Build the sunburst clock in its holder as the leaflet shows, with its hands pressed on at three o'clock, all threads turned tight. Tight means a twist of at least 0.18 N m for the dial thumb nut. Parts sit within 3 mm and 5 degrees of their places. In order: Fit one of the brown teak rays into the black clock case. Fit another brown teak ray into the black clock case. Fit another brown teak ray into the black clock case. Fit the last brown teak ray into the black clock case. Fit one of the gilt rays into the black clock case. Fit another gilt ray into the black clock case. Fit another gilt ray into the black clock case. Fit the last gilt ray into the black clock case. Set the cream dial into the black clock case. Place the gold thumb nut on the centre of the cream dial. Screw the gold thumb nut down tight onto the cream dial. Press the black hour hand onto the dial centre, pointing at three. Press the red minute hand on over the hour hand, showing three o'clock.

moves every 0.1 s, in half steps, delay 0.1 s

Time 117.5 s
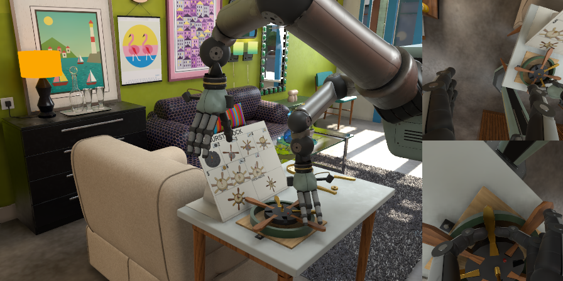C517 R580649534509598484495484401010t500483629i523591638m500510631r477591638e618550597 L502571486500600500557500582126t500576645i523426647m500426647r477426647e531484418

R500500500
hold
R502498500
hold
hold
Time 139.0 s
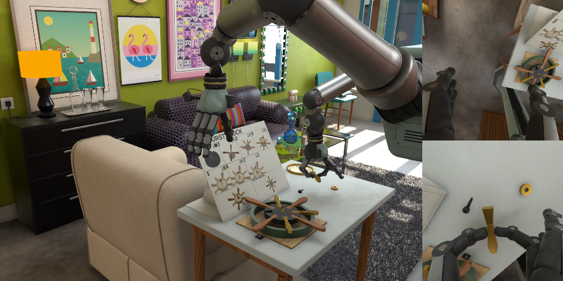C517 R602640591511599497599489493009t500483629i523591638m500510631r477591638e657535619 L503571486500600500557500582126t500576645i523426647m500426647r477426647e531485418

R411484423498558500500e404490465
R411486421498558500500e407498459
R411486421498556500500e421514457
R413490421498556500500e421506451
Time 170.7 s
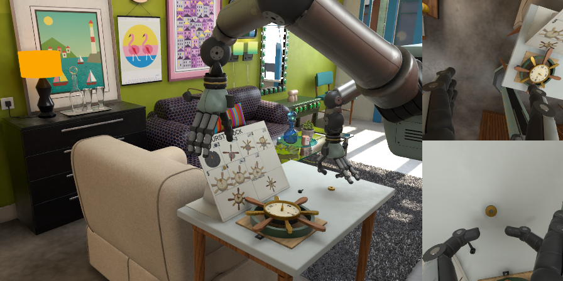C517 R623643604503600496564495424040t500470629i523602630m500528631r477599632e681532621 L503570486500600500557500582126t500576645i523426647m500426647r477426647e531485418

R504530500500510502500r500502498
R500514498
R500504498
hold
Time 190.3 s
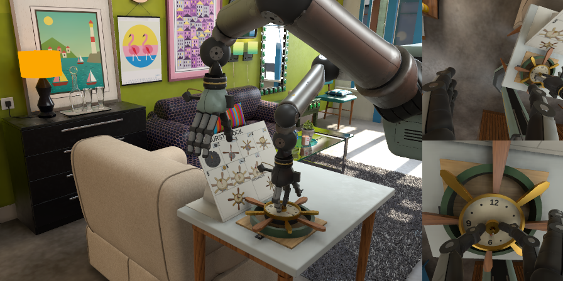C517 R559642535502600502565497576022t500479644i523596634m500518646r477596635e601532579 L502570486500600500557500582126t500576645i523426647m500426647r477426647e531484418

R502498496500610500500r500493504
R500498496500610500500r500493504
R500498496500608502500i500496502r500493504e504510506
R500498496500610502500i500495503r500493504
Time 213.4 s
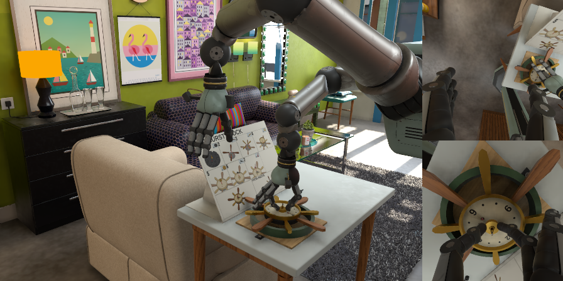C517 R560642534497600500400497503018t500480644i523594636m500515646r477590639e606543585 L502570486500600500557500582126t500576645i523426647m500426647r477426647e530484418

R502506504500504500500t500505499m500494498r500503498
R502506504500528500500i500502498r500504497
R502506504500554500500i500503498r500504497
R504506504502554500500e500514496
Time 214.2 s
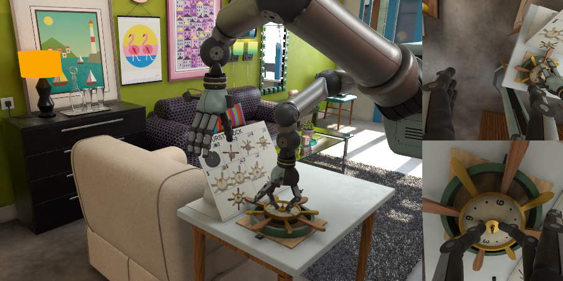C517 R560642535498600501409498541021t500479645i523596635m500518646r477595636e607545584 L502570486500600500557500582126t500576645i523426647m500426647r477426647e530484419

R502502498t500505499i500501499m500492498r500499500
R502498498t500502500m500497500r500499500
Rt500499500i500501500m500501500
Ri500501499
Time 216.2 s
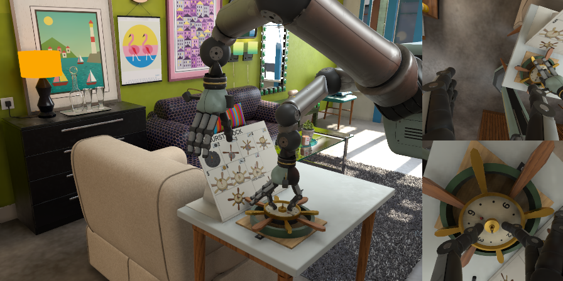C517 R560642535497600500401497513032t500474645i523602629m500524647r477601631e607543585 L502570486500600500557500582126t500576645i523426647m500426647r477426647e530484418

R504498500498386500500e490464494
R504498500498384500500
R504498500500386500500
R502498500500384500500e486464482 Le498500504
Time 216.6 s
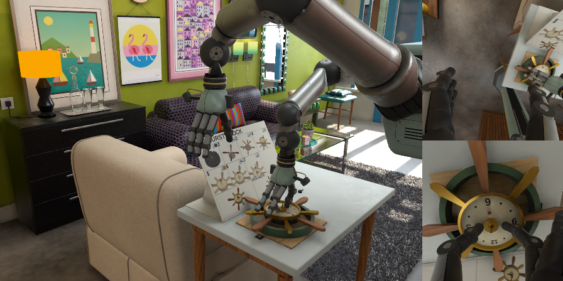C517 R560642534498600498432497426032t500474645i523603629m500524647r477601631e605535584 L502571486500600500557500582126t500576645i523426647m500426647r477426647e530484418

R502498500500386500500
R502498500500386500500
R504498500498386500500e486464472
R502498502498386500500
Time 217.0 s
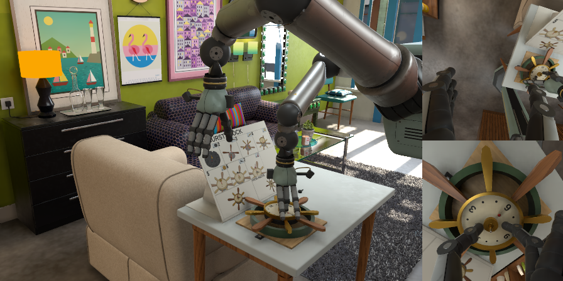C517 R560642534500600497503497400032t500474645i523603629m500524647r477601631e602527580 L502570486500600500557500582126t500576645i523426647m500426647r477426647e530484418

R502498502500384500500
R504498500500384500500e488476472
R504498500500386500500e494496488
R504500500498386500500e498506498
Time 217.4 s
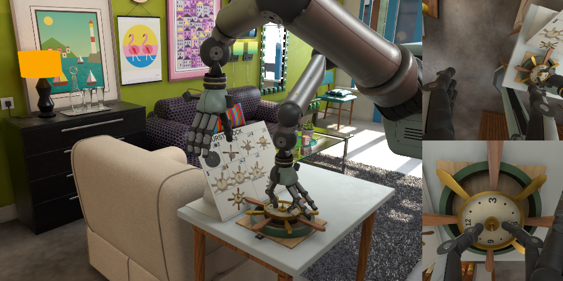C517 R560641534503600499585497447032t500474645i523603629m500524647r477601631e599520574 L502570486500600500557500582126t500576645i523426647m500426647r477426647e530484418

R502500502498390500500e498512498
R502498502500432500500
R504498500500476500500
R504498498
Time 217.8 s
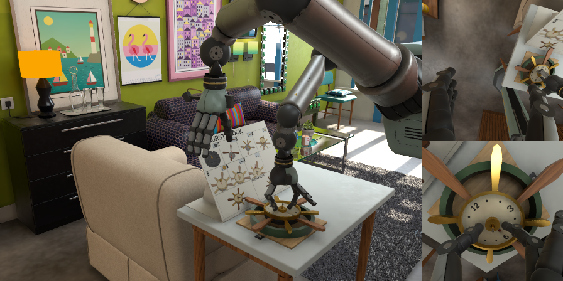C517 R560642535503600500599497516032t500474645i523603629m500524647r477601631e599521574 L502570486500600500557500582126t500576645i523426647m500426647r477426647e530484418

hold
R502498500500502502500t500502500m500498500r500502498
R502498502500508502500t500505500m500495500
R502498502500516500500
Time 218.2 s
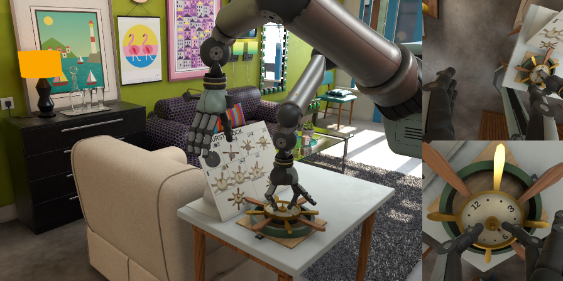C517 R560641534503600500598497518032t500474645i523603629m500524647r477601631e599520574 L502570486500600500557500582126t500576645i523426647m500426647r477426647e530484418

R502498502500522500500t500505500m500495500
R504498502500528500500t500503499i500499501m500495498r500502498
R504500502500544500500t500506498i500495504m500490496r500499500
R504500502500560500500t500505498i500494505m500492497r500497502
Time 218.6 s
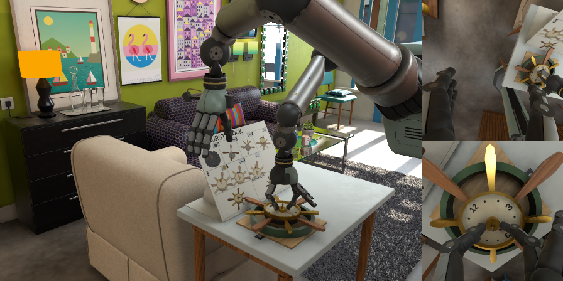C517 R560641535503600500600497502023t500479645i523603629m500520647r477600632e600522575 L502570486500600500557500582126t500576645i523426647m500426647r477426647e530484418

R502500502502580500500i500494505r500497502
R502500502502596500500i500494505m500496500
R502500500500604500500i500494505m500495499r500502499
R502502500500604500500i500495504
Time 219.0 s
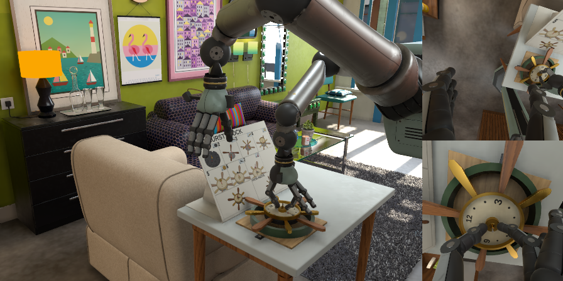C517 R560641535503600499589497455016t500482644i523597634m500515645r477593637e602528579 L502570486500600500557500582126t500576645i523426647m500426647r477426647e530484418

R502502500500602500500t500503500i500497502m500494499r500503498
R502504500502602500500m500493498r500499500
R500502500502606500500t500503500i500498501m500492498r500497502e510532510
R500502502500604502500t500502500i500495503m500495498r500496503
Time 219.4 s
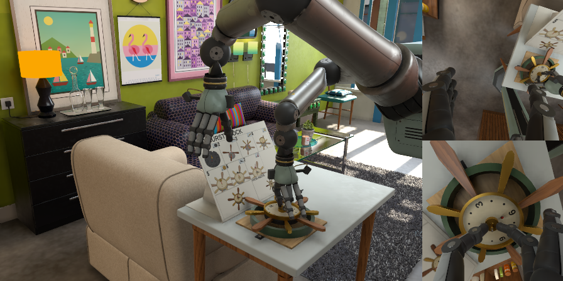C517 R560641535501600497532496405012t500484643i523592638m500514645r477595636e605536584 L502570486500600500557500582126t500576645i523426647m500426647r477426647e530484418

R504504502500604500500t500499500i500494504m500497499r500494504
R506504502500604500500t500498501i500496503m500499500r500496502e508532504
R506504500500604500500t500496501i500499500m500501500r500501499e500508498
R506504500500604500500t500495502i500503497m500502501r500503498
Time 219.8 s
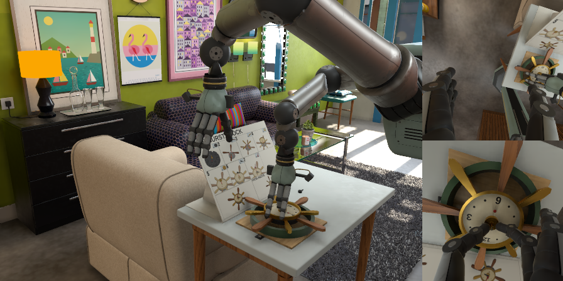C517 R559641535499600497456497410010t500486642i523587641m500513645r477589640e607542586 L502571486500600500557500582126t500576645i523426647m500426647r477426647e530484418

R506504498500602500500i500506496m500502501r500504497e496502494
R506504498500604500500t500497502i500507495r500504497e496500494
R504504498500606500500i500507495r500505497e494498492
R504504498500596500500i500505496r500505496e496502494
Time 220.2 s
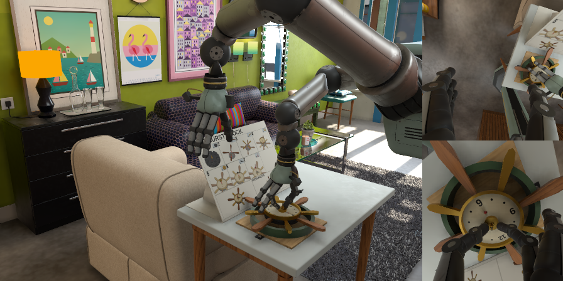C517 R559641535497600500403497477013t500484643i523591638m500515646r477592638e607542586 L502570486500600500557500582126t500576645i523426647m500426647r477426647e530484418

R504504496500560500500i500505496r500504497
R504504494498522500500t500496502i500507495m500502501r500507494
Rt500495502
Rt500494503i500505496
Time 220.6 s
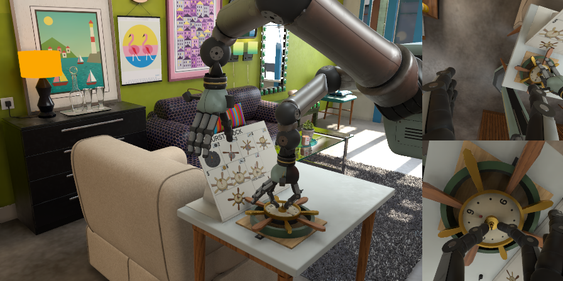C517 R560641536498600501403498523014t500485643i523598633m500516646r477597633e607542585 L502570486500600500557500582126t500576645i523426647m500426647r477426647e530484418

Rt500492503m500502500
R504502496t500487503m500505500
R504500496t500483503m500507500
Rt500482503
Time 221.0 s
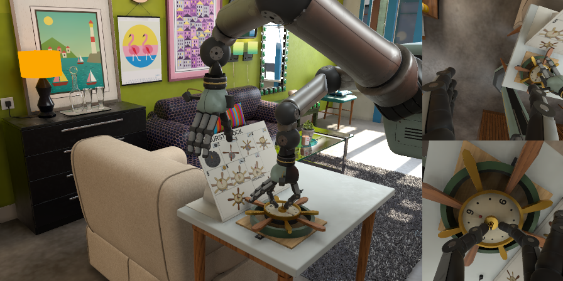C517 R559641536498600501403498523018t500483644i523602629m500518647r477602630e607542585 L502570486500600500557500582126t500576645i523426647m500426647r477426647e530484418

R504498500t500492501
Rt500501499
Rt500505499
hold
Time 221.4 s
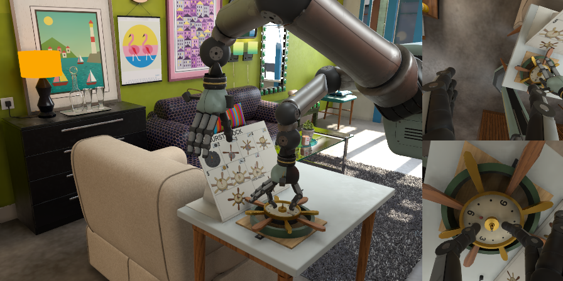C517 R560641535498600500403498523038t500469646i523603629m500524647r477602630e607542585 L502570486500600500557500582126t500576645i523426647m500426647r477426647e530484418

Rt500503499
hold
hold
R504498500500492500500
R504498500500482500500
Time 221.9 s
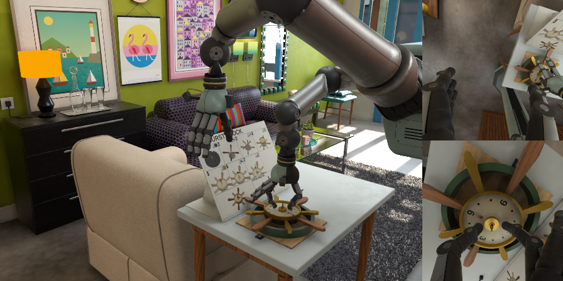C517 R560641535498600500403498523033t500474645i523603629m500524647r477602630e607542585 L502570486500600500557500582126t500576645i523426647m500426647r477426647e530484418

R502498500500470502500
R502500500500456502500
R502500500500432500500
R502500500500412500500e492472494
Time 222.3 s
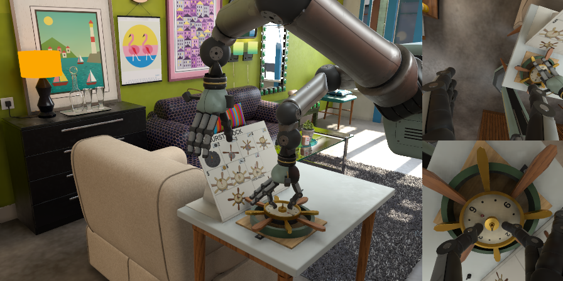C517 R560641535497600500400497506033t500474645i523603629m500524647r477602630e607541585 L502570486500600500557500582126t500576645i523426647m500426647r477426647e530484418

R502500500500406500500
R504500500500404500500
R504502500498402500500e490474490
R502500500498402500500
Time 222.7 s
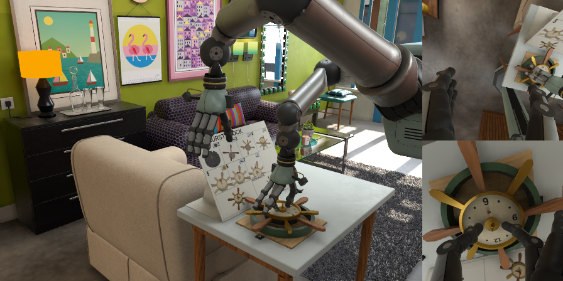C517 R560641535498600498423497437033t500474645i523603629m500524647r477602630e605535584 L502570486500600500557500582126t500576645i523426647m500426647r477426647e530484418

R502500500500404500500
R504500500500410500500e486470484
R504498500500442500500
hold
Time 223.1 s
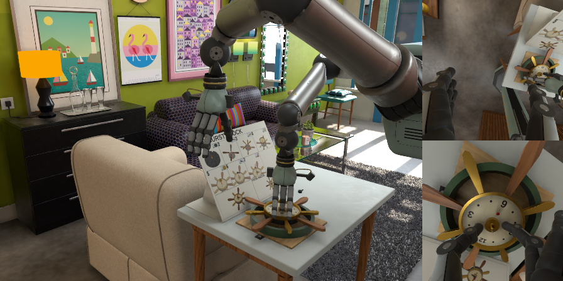C517 R560642535500600497484497401033t500474645i523603629m500524647r477602630e603528581 L502570486500600500557500582126t500576645i523426647m500426647r477426647e530484418

hold
hold
Rt500503500m500496500
R502498496t500505500m500494500
hold
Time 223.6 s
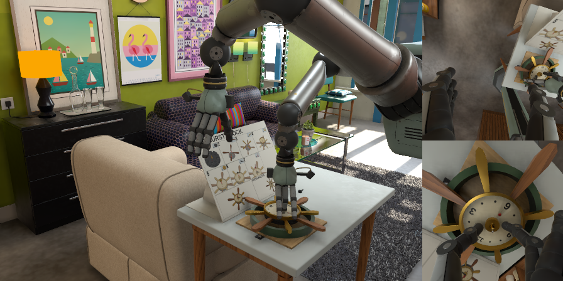C517 R560641535500600497493497400033t500474645i523603629m500524647r477602630e603527581 L502570486500600500557500582126t500576645i523426647m500426647r477426647e530484418

Rt500505500m500494499
Rt500499500m500494500
Rt500499500m500494500
Rt500506498i500499501m500492497
Rt500508498i500497503r500497502
R502502502t500510498i500496504m500492497r500496503
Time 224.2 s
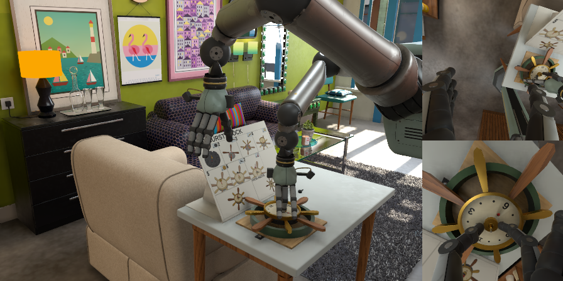C517 R560641534500600497492497400023t500476645i523602629m500516647r477602630e602527581 L502570486500600500557500582126t500576645i523426647m500426647r477426647e530484418

R502504502m500494498r500496504
R504506500t500507498i500498501m500493498
R504508500500502500500r500497502
R502508500500518500500r500499501
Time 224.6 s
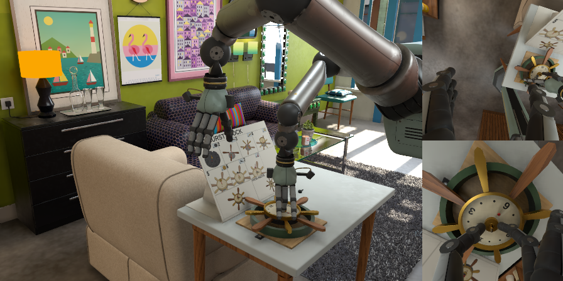C517 R560641535500600497492497400021t500478645i523599633m500516646r477599632e602527581 L503570486500600500557500582126t500576645i523426647m500426647r477426647e530484418

R502508500500536500500i500498501
R504506500500550500500i500498502r500499500
R504506498500554500500r500500499
R504506500500536500500
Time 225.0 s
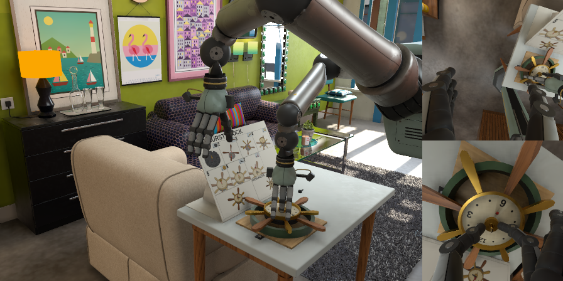C517 R560642535499600497469497405021t500478645i523597633m500516646r477598634e603530582 L502571486500600500557500582126t500576645i523426647m500426647r477426647e530484418

R504504500498514500500t500507498i500499501m500491497r500500501
Rt500508498i500498501m500489496
hold
Rt500510497i500498502m500487495r500497502
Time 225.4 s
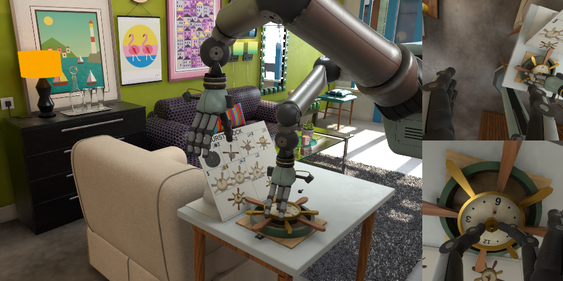C517 R559642535499600497455497411021t500478645i523596635m500517646r477597634e604532583 L502570486500600500557500582126t500576645i523426647m500426647r477426647e530484418

Ri500498501m500485495r500499501
R504504498500506500500t500511497i500497502m500484494
R504504498500530500500t500512496i500499501m500483493r500498501
R504504498500552500500t500513496i500498501m500482493r500500499e502518502
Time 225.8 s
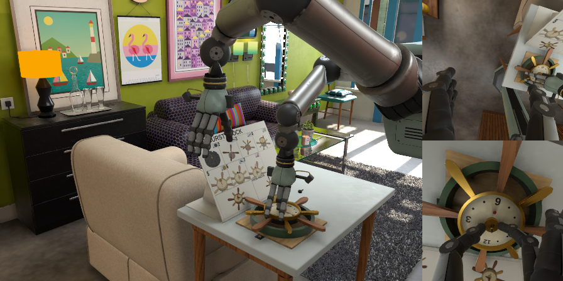C517 R559642535499600497453497412020t500479644i523593637m500516646r477596635e604532583 L502570486500600500557500582126t500576645i523426647m500426647r477426647e530484418

R504504498500554500500
R504504498500542500500i500499500r500497502
R504504498500524500500i500499501
Rt500512496m500484494r500496503
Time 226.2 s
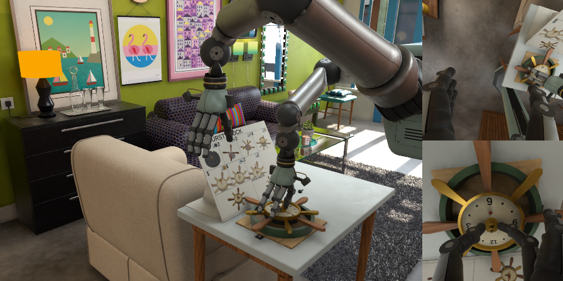C517 R560642535498600498426497433020t500478645i523591638m500516646r477595635e605535584 L502570486500600500557500582126t500576645i523426647m500426647r477426647e530484418

R502506500t500508498i500499501m500490497
Rt500506499i500501499m500493498r500501499
R502506500498506500500i500503498r500503498
R502506500498530502500t500507498i500504497r500504497
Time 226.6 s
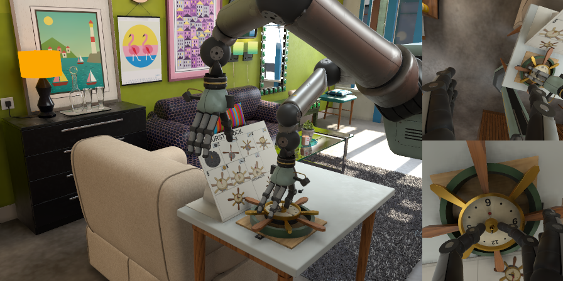C517 R560642534498600499424498435021t500478645i523591638m500516646r477591638e605535584 L503570486500600500557500582126t500576645i523426647m500426647r477426647e530484418

R502504502500554502500
R502504502500556500500
R500504504500544500500e500510498
R502504504500524500500t500508498m500489497
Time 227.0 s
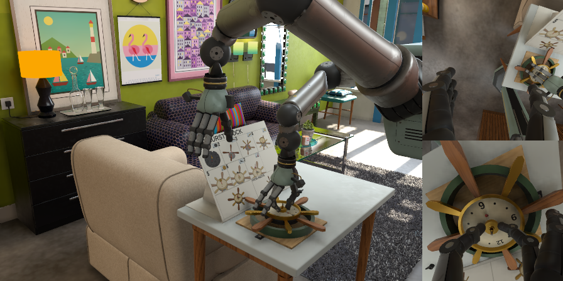C517 R560642534497600499408497461021t500478645i523594636m500517646r477594635e606539585 L502570486500600500557500582126t500576645i523426647m500426647r477426647e530484418

Rm500488496r500500501
Rt500509497i500499501m500487495r500499501
Rt500510497m500485494
R502504500500504502500
